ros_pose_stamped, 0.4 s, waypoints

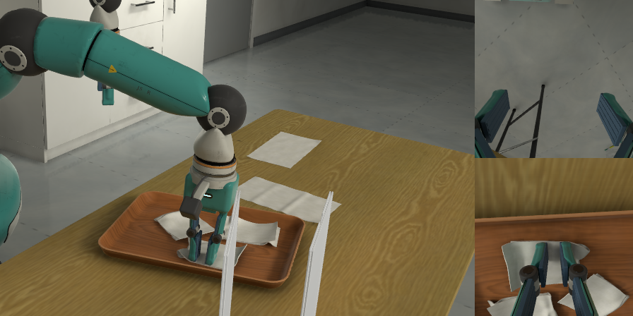R 503 -479 753, -5 3 -100, -86 50 5, 14. L 420 150 800, 0 0 -100, 0 100 0, 96. Camera 267 -1329 1280, 29 88 -38, 96 -28 7
right_pose: {position: {x: 0.5034, y: -0.4786, z: 0.7531}, orientation: {x: 0.498, y: -0.867, z: -0.024, w: 0.013}}
right_gripper: {position: 0.0140}
left_pose: {position: {x: 0.4196, y: 0.1500, z: 0.8002}, orientation: {x: 0.000, y: -1.000, z: 0.001, w: 0.001}}
left_gripper: {position: 0.0960}

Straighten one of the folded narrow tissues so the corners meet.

right_pose: {position: {x: 0.4957, y: -0.4740, z: 0.7521}, orientation: {x: 0.498, y: -0.867, z: -0.023, w: 0.013}}
right_gripper: {position: 0.0389}
left_pose: {position: {x: 0.4196, y: 0.1501, z: 0.8002}, orientation: {x: 0.000, y: -1.000, z: 0.000, w: 0.000}}
